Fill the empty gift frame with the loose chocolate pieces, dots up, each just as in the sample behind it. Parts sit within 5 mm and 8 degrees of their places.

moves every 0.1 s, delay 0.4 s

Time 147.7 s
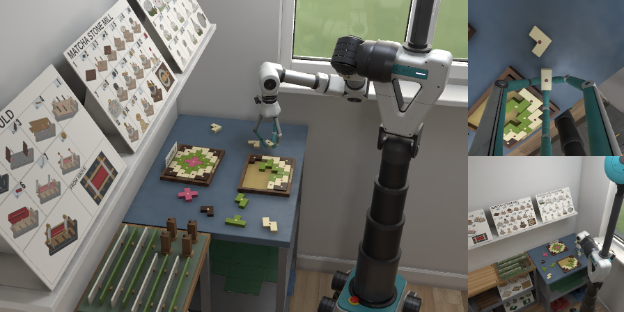C534 R532820748506600503600494502023t500482699i517510699m485509699e618764763

R478504464499527500500e460491505
R488504479499516500500e475490506
R495503489t500503499i496497498e486490507
Ri497497498m502499499e493492506
R500500498
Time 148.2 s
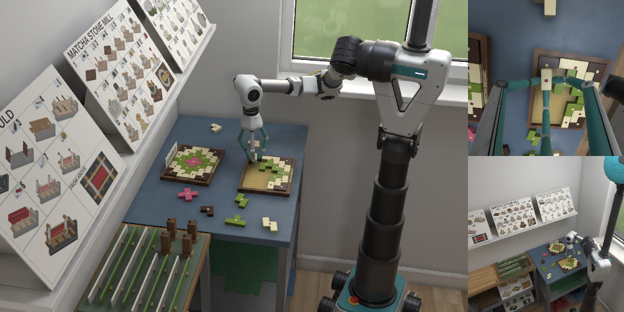C534 R515821724507600499582494443024t500482699i517510700m485509700e590763767

R500500499500501501500i496497498
hold
hold
Ri496496499
hold
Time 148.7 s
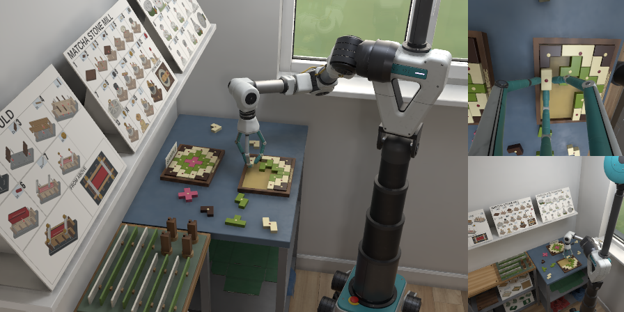C534 R513822720507600498576494435024t500482699i517510699m485509699e584760769

hold
R500499498500499500500
R500500497501499501500
R500501497
R500502498
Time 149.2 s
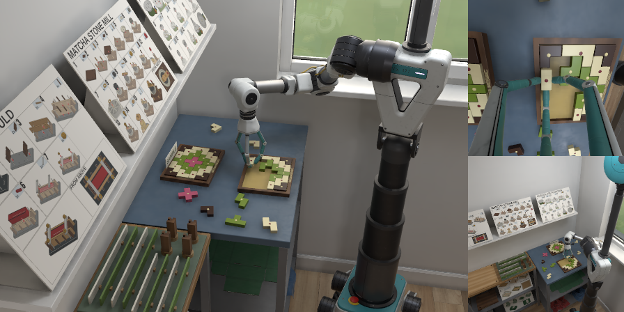C534 R513822720506600498575494435024t500482699i517510699m485509699e584760770

R501504498
R501505499
R501504500
R500502501
hold
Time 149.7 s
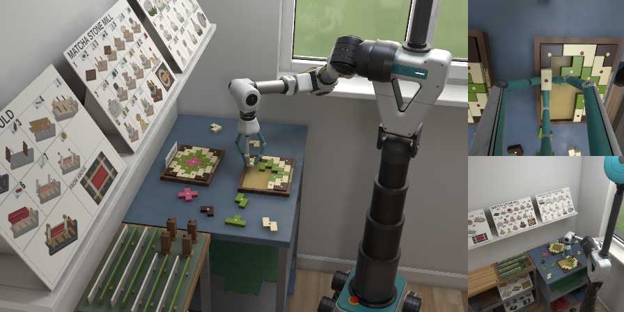C534 R513823720505600499576495435024t500482699i517510699m485509699e584760770

hold
hold
hold
Rt500502500i498498500m501499500
Rt500499500i500500501m500500501
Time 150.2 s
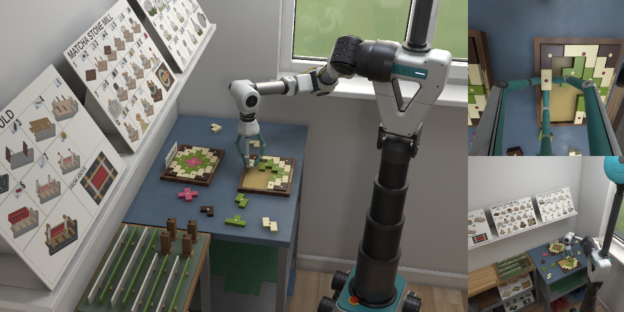C534 R513824720505600499576495435024t500482699i517510699m485509699e584760769

Ri501500500m499501500
Rt500498500i501501500m498501500
Rt500498500i502501499m498501499
R501498499t500497500i503501500m497502500
R501492499t500494500i504502500m494503500
R501487500
R501487505500502500500
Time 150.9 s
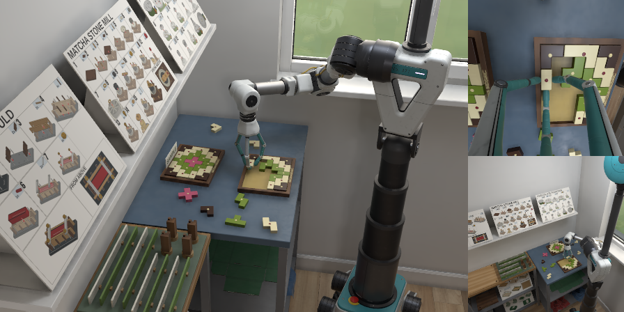C534 R512825720505600499576495435026t500481699i518510700m484509700e584760769

R503491513500505500500
R505496527500511501500
R507498542500517501500
R510499557501523502500
R511499568501527502500
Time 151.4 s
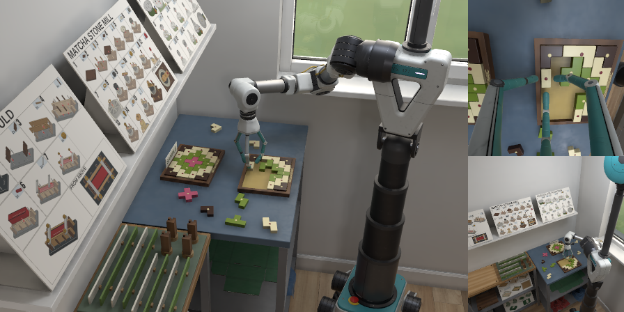C534 R513822721505600499576495435039t500474700i522513700m478513700e584759770

R512499574502529502500
R513499575502530502500e538495501
R512500571502528502500e532497499
R511501564502526502500
R509505550502520501500
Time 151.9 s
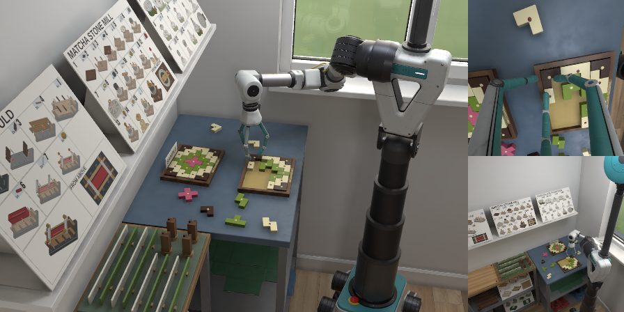C534 R515821736503600498560496420039t500474700i523513700m477513700e596757772

R506508535502514501500
R503509520502509501500
R502507509
hold
hold
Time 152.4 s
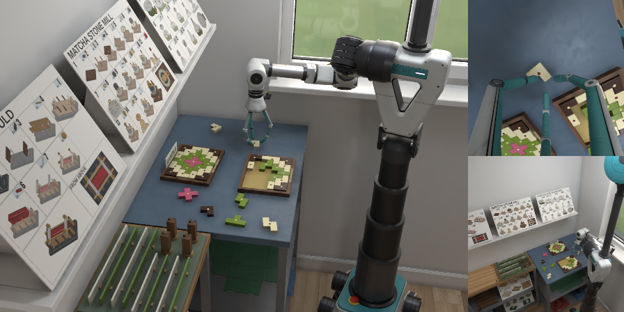C534 R519822763501600498529498404039t500474700i523513700m477513700e609755772

hold
hold
hold
R501504499
R501509499
